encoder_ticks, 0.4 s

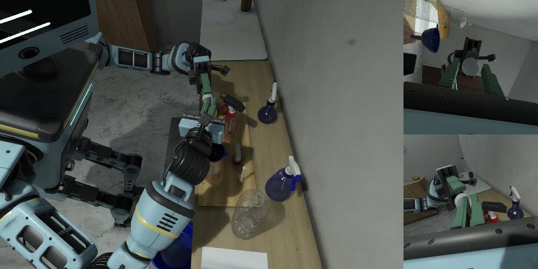R joints 95 37 -54 104 -66 30 -39, 564 -4 291, 23 97 -2, 97 -23 0, 5. L joints 82 30 -35 105 -74 46 53, 552 19 290, 18 -98 0, 1 0 100, 42. Torso joints 322. Base. Camera 571 -426 720, -6 58 -81, 100 3 -5
3125,2467,1434,3235,1298,2394,1609,5,2985,2385,1644,3240,1206,2567,2650,42,322,0,0,2048

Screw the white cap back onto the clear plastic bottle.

3125,2467,1434,3235,1297,2394,1609,6,2988,2386,1643,3240,1204,2568,2651,5,322,0,0,2048
